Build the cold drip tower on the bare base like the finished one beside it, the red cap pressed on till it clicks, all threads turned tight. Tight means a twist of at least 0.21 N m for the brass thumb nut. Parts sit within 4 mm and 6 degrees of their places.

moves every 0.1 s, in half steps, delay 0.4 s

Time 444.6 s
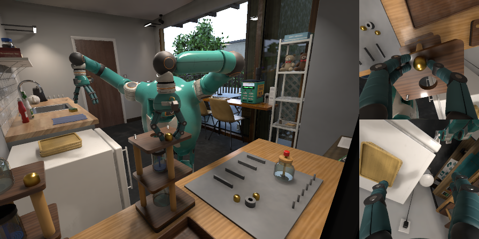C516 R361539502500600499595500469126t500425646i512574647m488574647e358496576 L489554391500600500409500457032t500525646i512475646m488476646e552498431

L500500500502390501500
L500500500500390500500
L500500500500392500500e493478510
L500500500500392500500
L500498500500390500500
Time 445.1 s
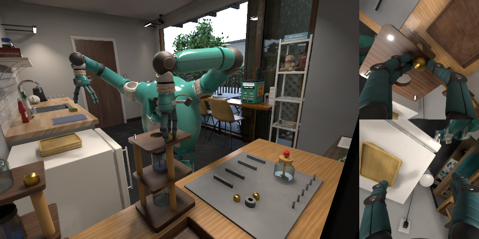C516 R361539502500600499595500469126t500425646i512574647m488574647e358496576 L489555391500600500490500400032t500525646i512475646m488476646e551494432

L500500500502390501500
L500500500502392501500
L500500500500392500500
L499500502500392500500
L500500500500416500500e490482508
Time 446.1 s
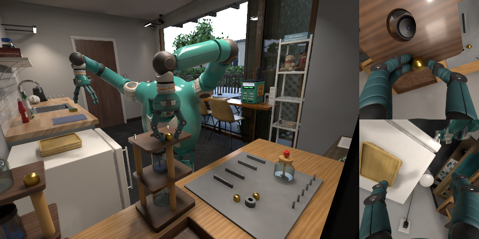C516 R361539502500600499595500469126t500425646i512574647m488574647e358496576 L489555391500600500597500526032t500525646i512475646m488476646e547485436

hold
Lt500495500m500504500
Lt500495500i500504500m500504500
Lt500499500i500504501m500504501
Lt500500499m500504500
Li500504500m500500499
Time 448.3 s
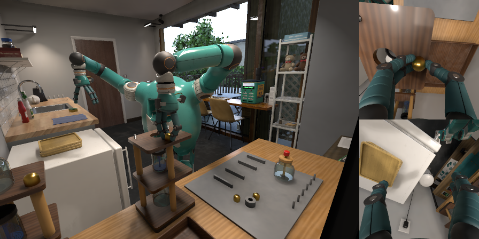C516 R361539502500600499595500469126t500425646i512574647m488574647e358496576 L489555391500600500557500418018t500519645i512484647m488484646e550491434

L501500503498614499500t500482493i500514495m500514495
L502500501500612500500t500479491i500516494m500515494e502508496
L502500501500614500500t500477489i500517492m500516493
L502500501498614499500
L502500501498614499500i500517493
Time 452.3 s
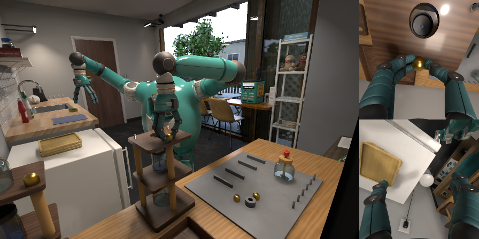C516 R361539502500600499595500469126t500425646i512574647m488574647e358496576 L489555391500600501574500567017t500519645i512484646m488484646e553506428

Lt500483493i500514495m500513495
Lt500494498i500505499m500505499
Lt500501500i500499500m500499500
Lt500502500i500498500m500498500
L501500498t500503500i500497500m500497500
Lt500504500i500496500m500496500
Lt500505500i500493500m500495500
Lt500503500i500493499
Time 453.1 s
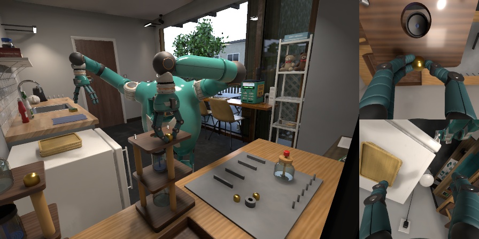C516 R361539502500600499595500469126t500425646i512574647m488574647e358496576 L489555391500600500582500557020t500520645i512483647m488482647e553507428

Li500494499
Li500498500
L500500500500492500500m500499500
L500500500500452500500i500501500
L500500500502408501500e500488504
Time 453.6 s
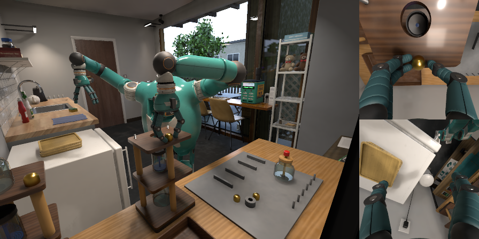C516 R361539502500600499595500469126t500425646i512574647m488574647e358496576 L489555391500600500582500557031t500525645i512476647m488477647e553507428

L500500500502388501500i500501500
L500500500500386500500
L500500500500386500500
L500500500500386500500
L500500500500386500500e500484504
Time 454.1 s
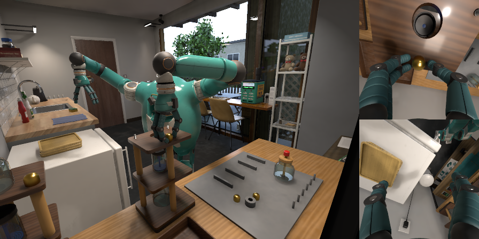C516 R361539502500600499595500469126t500425646i512574647m488574647e358496576 L489555391500600500557500582033t500526645i512475646m488476647e553506428

L500500500500384500500
L502500501500384500500
L500498500500386500500
L500500500500386500500e497484505
L497500501500384500500
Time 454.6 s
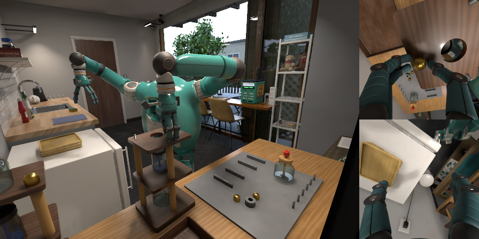C516 R361539502500600499595500469126t500425646i512574647m488574647e358496576 L489555391500600500454500589033t500525645i512475646m488476647e553503429

L499500502500386500500
L500500500500384500500
L501500498500386500500e497482507
L500500500499386502500
L499500502499386502500
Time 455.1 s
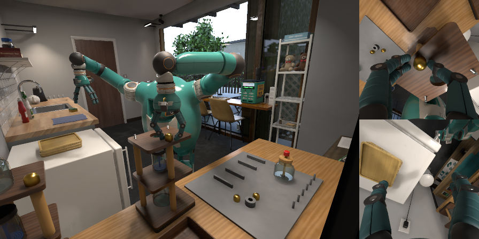C516 R361539502500600499595500469126t500425646i512574647m488574647e358496576 L489555391501600500400501500033t500525645i512475646m488475647e552499431

L500500500502386501500
L498500499502386501500
L500500500500386500500e492480507
L500500500500386500500
L500500500500386500500
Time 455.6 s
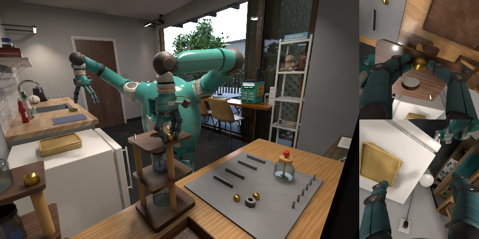C516 R361539502500600499595500469126t500425646i512574647m488574647e358496576 L489555391500600500455500411033t500525645i512475646m488475647e552495432

L500500500500388500500
L500500500502386501500
L500500500502384501500e489478510
L500500500500392500500
L500500500500434500500
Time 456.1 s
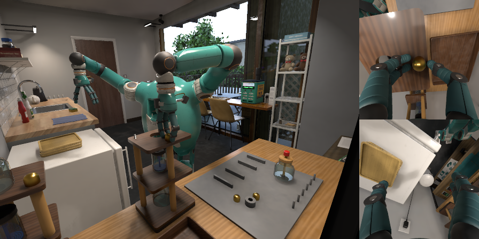C516 R361539502500600499595500469126t500425646i512574647m488574647e358496576 L489555391500600500558500419033t500525645i512475646m488475647e550491434

hold
hold
L500500500500500500500
hold
Lt500496500i500504500m500504500
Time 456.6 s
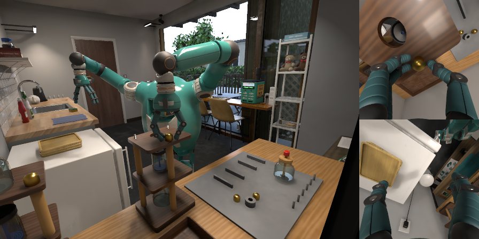C516 R361539502500600499595500469126t500425646i512574647m488574647e358496576 L489555391500600500600500499033t500525645i512475646m488475647e548487436

Li500505500m500505500
Lt500496500m500505500
Lt500496500i500505500m500505500
Lt500496500i500505500m500505500
Lt500498500m500505500
Lt500501500i500505500m500500499
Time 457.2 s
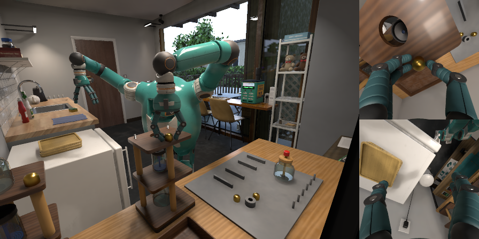C516 R361539502500600499595500469126t500425646i512574647m488574647e358496576 L489555391500600500600500500027t500523645i512478646m488478647e548487436

Li500505500
Lt500495499i500503499m500505499
Lt500486495i500508497m500511497
L503500499500508500500t500485495i500508496m500512497
L501500498500548500500t500484494i500510496m500512496
L500500500498592499500t500484493i500511495m500514495
L500500500498610499500i500512495
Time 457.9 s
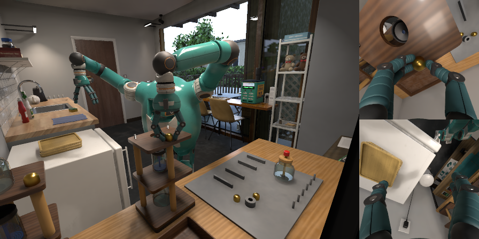C516 R361539502500600499595500469126t500425646i512574647m488574647e358496576 L489555391500600500600500500021t500521646i512484647m488482646e548487436

L500500500500614500500t500483493
L500498500500614500500
L500498500500616500500i500512495m500515494e503512495
L499498502498616499500t500482492i500513495
L499500502498616499500m500516494
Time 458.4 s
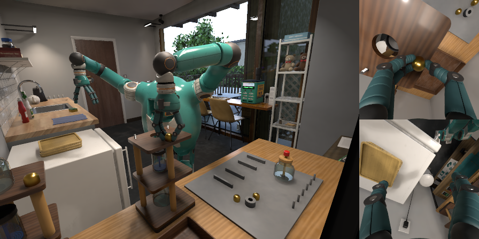C516 R361539502500600499595500469126t500425646i512574647m488574647e358496576 L489555391500600500584500445017t500518645i512485646m488483646e550490434

L501498503500614500500t500480492i500514495m500516494
L502498501500616500500t500478490i500515494m500518493
L501498503498616499500e503510495
L501498503498616499500
L501498503500616500500
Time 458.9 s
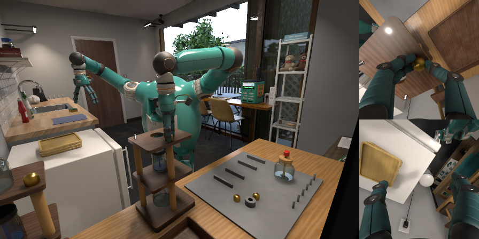C516 R361539502500600499595500469126t500425646i512574647m488574647e358496576 L489555391500600500491500400017t500519645i512485646m488483646e551494433

L500498504501614498500
L499498506500616500500i500510496m500518493e501508498
L501498507500608500500
L503500508500570500500
L503500503500526500500
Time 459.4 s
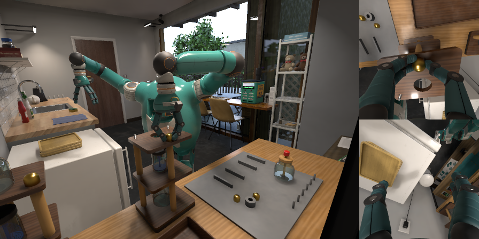C516 R361539502500600499595500469126t500425646i512574647m488574647e358496576 L489555390500600500408500462015t500519645i512489645m488484646e552498431

Lt500477489i500514494m500516493
hold
L504500502501504498500
L504500502500520500500
L504500502500536500500
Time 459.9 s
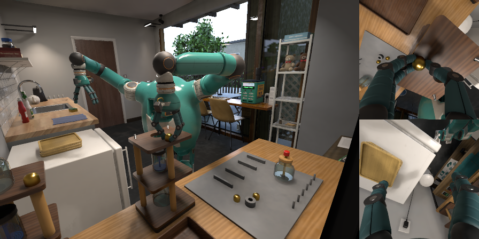C516 R361539502500600499595500469126t500425646i512574647m488574647e358496576 L489555391500600500406500534015t500519645i512486646m488486646e552500430

L504500500500544500500
L503500499500548500500
L503500497500546500500
L503500497500544500500
L502500496498530499500
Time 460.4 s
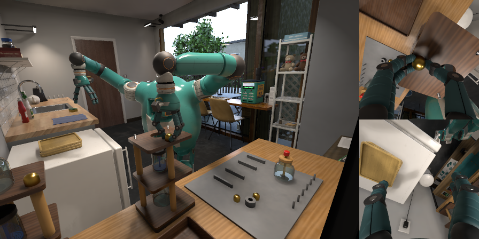C516 R361539502500600499595500469126t500425646i512574647m488574647e358496576 L489555391500600500412500547016t500518645i512485646m488486646e553501430

L500500496i500519493m500512494
L498500495500502500500
hold
Lt500483493i500515495m500508496
Lt500494498i500505499m500503499
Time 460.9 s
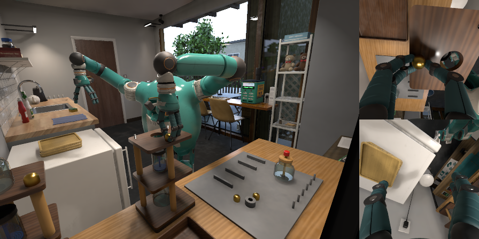C516 R361539502500600499595500469126t500425646i512574647m488574647e358496576 L489555392500600500435500576015t500518645i512483646m488489645e553503430

Lt500501500i500499500m500499500
Lt500502500i500498500m500498500
Lt500503500i500497500m500496500
L497500497i500497500
Lm500497500
hold
L500500500500492500500t500500499
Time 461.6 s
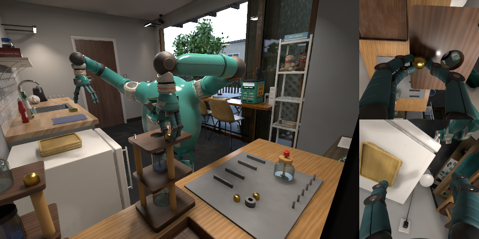C516 R361539502500600499595500469126t500425646i512574647m488574647e358496576 L489555391500600500436500577020t500521645i512481646m488487646e553503430

L500500500500450500500
L500500500500416500500m500501500e498486504
L500500500500438500500
Lt500499501m500497500
Lm500495500
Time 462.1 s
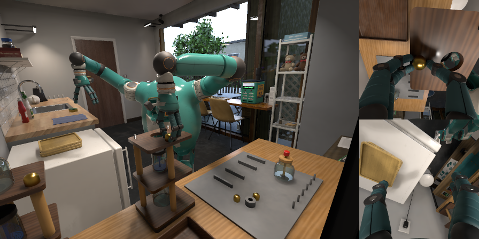C516 R361539502500600499595500469126t500425646i512574647m488574647e358496576 L489555391500600500430500572025t500523645i512479647m488483646e553503429

Lt500500501
Lt500497500i500504500m500503501
Lt500495500i500505500m500503501
Lt500498500m500504501
Lt500501500i500505500m500505500
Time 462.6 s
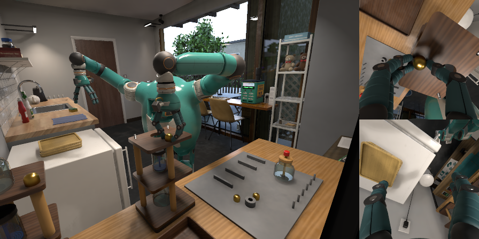C516 R361539502500600499595500469126t500425646i512574647m488574647e358496576 L489555391500600500409500543026t500523645i512479647m488481646e553501430

Li500501500m500506500
Lm500506500
Lt500498499i500502499m500501499
Lt500489496i500508497m500506497
Lt500480492i500514494m500512494
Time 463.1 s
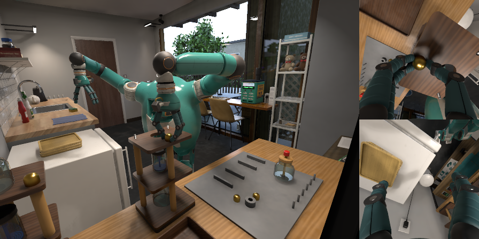C516 R361539502500600499595500469126t500425646i512574647m488574647e358496576 L489555391500600500410500543021t500522646i512483647m488485647e553501430

Lt500476489i500518492m500517492
Lt500483494i500513496m500513495
Lt500485494i500512496m500511495
L500498500500502500500
L500498500500514500500
L500498500500526500500
L500498500500520500500
Lt500482493i500513495m500513495
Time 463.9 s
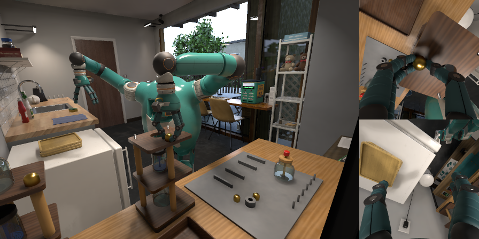C516 R361539502500600499595500469126t500425646i512574647m488574647e358496576 L489555391500600500410500543016t500520645i512485646m488487646e553501430

Lt500480492i500515494m500514494
Lt500478490i500517493m500516493
L500498500500504500500
L500498500500516500500
L500498500500528500500
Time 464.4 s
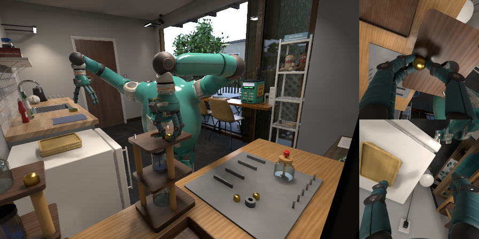C516 R361539502500600499595500469126t500425646i512574647m488574647e358496576 L489555391500600500416500554016t500520645i512485646m488488646e553501430

L501498498500522500500
hold
hold
Lt500483494i500514495m500511496
Lt500494498i500505498m500504498
Lt500501500i500499500m500499500
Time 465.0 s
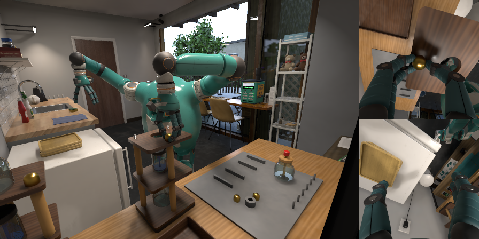C516 R361539502500600499595500469126t500425646i512574647m488574647e358496576 L489555391500600500424500565016t500520645i512485646m488488646e553502430

Lt500502500i500498500m500498500
Lt500503500i500497500m500497500
Lt500503500i500496500m500496500
Lt500509500i500490500m500485500
Li500491500m500484500
Lt500504500m500489500
Lt500499500m500497500
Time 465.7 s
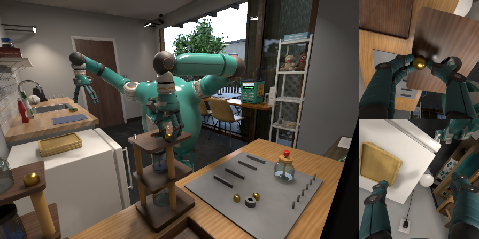C516 R361539502500600499595500469126t500425646i512574647m488574647e358496576 L489555391500600500424500565023t500524645i512482647m488485646e553502430

L499498502
L499482502i500499500
L500464500500494500500
L502462501500466500500
L500468500502434501500
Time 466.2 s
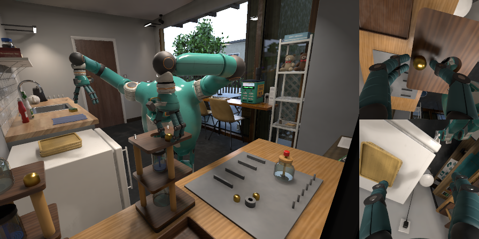C516 R361539502500600499595500469126t500425646i512574647m488574647e358496576 L489555391500600500425500566041t500530645i512473647m488471646e553502430

L500476500502416501500e494476508
L500480500500410500500
L500480500500406500500
L500480500500408500500
L500482500501414498500
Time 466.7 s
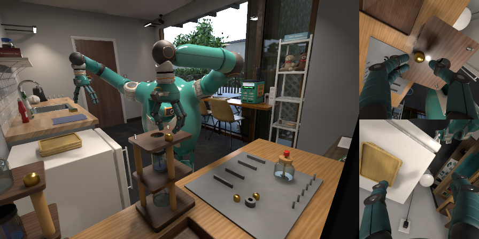C516 R361539502500600499595500469126t500425646i512574647m488574647e358496576 L489546391500600500407500537040t500529645i512472647m488472646e551498431

L500484500500422500500
L500488500500440500500
L500492500500460500500e497486507
L500496500500480500500
L500498500500494500500
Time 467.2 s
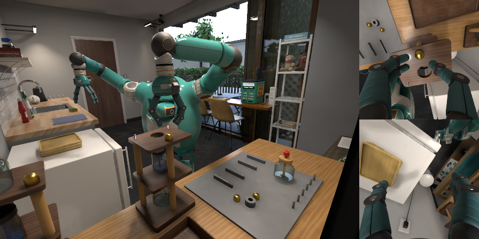C516 R361539502500600499595500469126t500425646i512574647m488574647e358496576 L489541391500600500411500454040t500529645i512472647m488472646e550493433

hold
hold
L522508506500498500500
L548518511500496500500
L573528514500494500500
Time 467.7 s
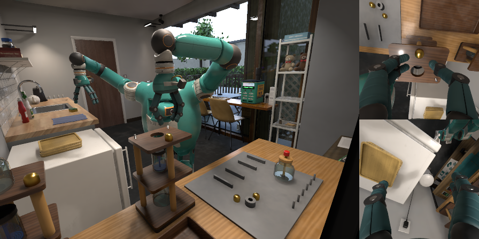C516 R361539502500600499595500469126t500425646i512574647m488574647e358496576 L489540391500600500426500433040t500529645i512472647m488472646e549491434

L590534515500494500500
L598538517500492500500
L597538519500492500500
L599538519500492500500
L599540519500492500500
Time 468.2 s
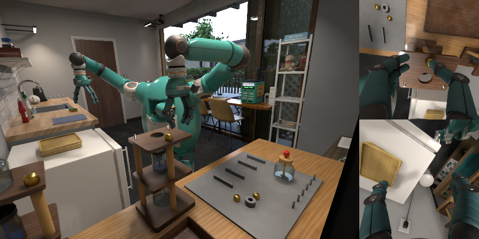C516 R361539502500600499595500469126t500425646i512574647m488574647e358496576 L501544393500600500428500430040t500529645i512472647m488472646e559492436

L597540519501492498500
L595542518501492498500
L589550517500490500500
L585562517500490500500
L568576514500490500500
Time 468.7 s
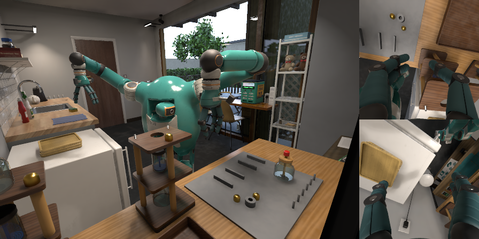C516 R361539502500600499595500469126t500425646i512574647m488574647e358496576 L528555399500600500434500425040t500529645i512472647m488472646e583498447

L551588508500492500500
L533598504500492500500e506512507
L519604502500490500500
L506606501500490500500
L502606501500492500500
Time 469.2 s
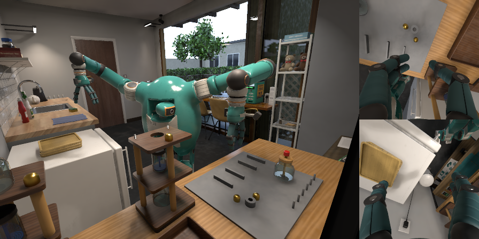C516 R361539502500600499595500469126t500425646i512574647m488574647e358496576 L550573403500600500441500419040t500529645i512472647m488472646e597505460

L501600498498494499500
L501592498498494499500
L500570500500494500500
L500544500500496500500
L500520500
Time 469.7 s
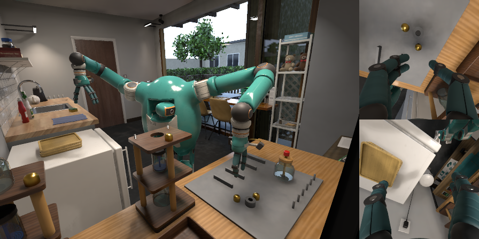C516 R361539502500600499595500469126t500425646i512574647m488574647e358496576 L554602404500600500447500415040t500529645i512472647m488472646e597510457

hold
hold
hold
hold
L501522503
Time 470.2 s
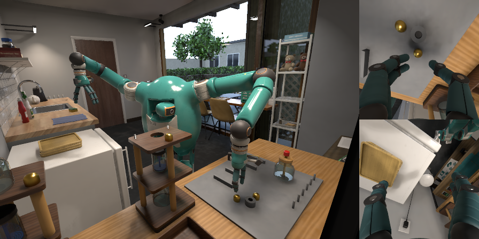C516 R361539502500600499595500469126t500425646i512574647m488574647e358496576 L554615404500600500450500413040t500529645i512472647m488472646e594515451

L503546503499498502500e488512483
L501558503
L501558498
L502550501
L502536501
L500518500
hold
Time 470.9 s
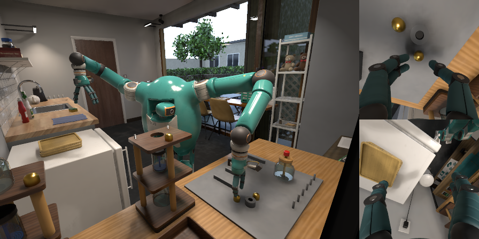C516 R361539502500600499595500469126t500425646i512574647m488574647e358496576 L554623405500600500451500413040t500529645i512472647m488472646e592517448

L500500500
hold
hold
hold
hold
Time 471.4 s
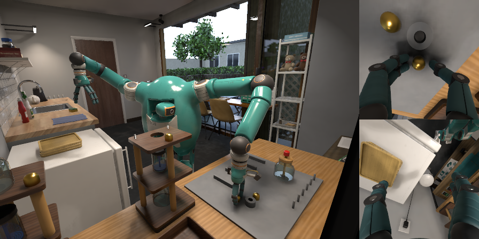C516 R361539502500600499595500469126t500425646i512574647m488574647e358496576 L554632405500600500451499413040t500529645i512472647m488472646e590521445

Lt500496500i500504500m500504500
Lt500495500i500505500
Lt500495500i500505500m500505500
Lt500495500i500505500m500505500
Lt500495500i500505500m500504500
Lt500495500i500505500m500504500
Lt500495500i500505500m500504500
Lt500501500i500505500m500504500
Li500500499m500505500
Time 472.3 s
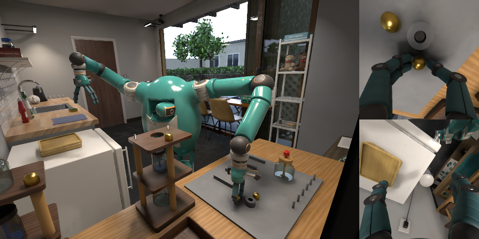C516 R361539502500600499595500469126t500425646i512574647m488574647e358496576 L555632405500600500451499413029t500523645i512477647m488477646e590521446

Lt500494498i500504498m500503499
Lt500483494i500509496m500508497
Lt500477491i500515495m500512495
L500496500t500483493i500512496m500511496
L500476500i500513496
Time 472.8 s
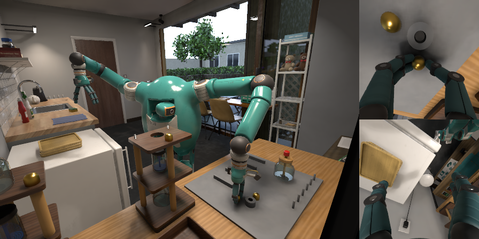C516 R361539502500600499595500469126t500425646i512574647m488574647e358496576 L555632405500600500451499413022t500521646i512482647m488482647e590521446

L500450500500498500500i500514495m500512495
L500426500500490500500t500484493m500513495
L500410500500480500500t500482493i500515495m500514495
L499398502500472500500t500480491i500517494m500515494
L499392502502466501500t500478490i500518493m500517493
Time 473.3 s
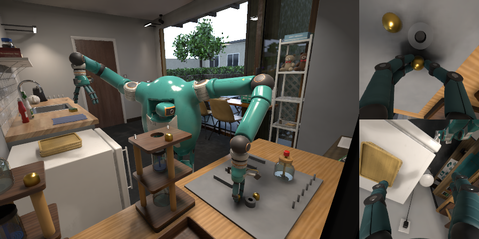C516 R361539502500600499595500469126t500425646i512574647m488574647e358496576 L555630405500600500451500413018t500517645i512482646m488482646e591520446

L500392500502464501500
L500392500500462500500
L499394502502464501500
L500392500502464501500
L498392499501462498500
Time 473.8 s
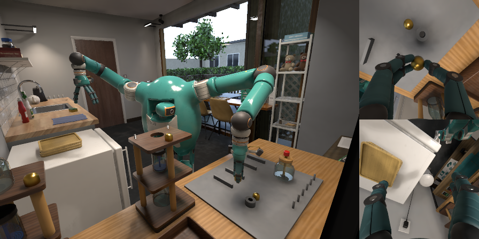C516 R361539502500600499595500469126t500425646i512574647m488574647e358496576 L555605405500600499470499405017t500517645i512483646m488482646e597511456

L491394500501462498500e494476508
L473400496502460501500
L454406494502456501500
L434422491500456500500
L416438487500456500500
